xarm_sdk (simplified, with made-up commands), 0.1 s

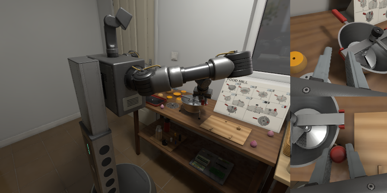R 569 -273 164, 47 15 -87, 30 -95 0, 25. L 588 -8 182, 73 -54 -42, -59 -80 0, 24. Base. Camera -323 -751 623, 56 72 -41, 78 -63 -2
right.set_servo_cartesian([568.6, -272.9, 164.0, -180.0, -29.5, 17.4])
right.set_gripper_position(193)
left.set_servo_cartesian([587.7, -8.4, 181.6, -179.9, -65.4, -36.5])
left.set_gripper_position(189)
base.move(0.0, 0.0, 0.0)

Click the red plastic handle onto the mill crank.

right.set_servo_cartesian([550.1, -217.9, 188.5, -179.4, -29.3, 22.6])
right.set_gripper_position(105)
left.set_servo_cartesian([587.6, -7.8, 181.6, -180.1, -65.4, -36.3])
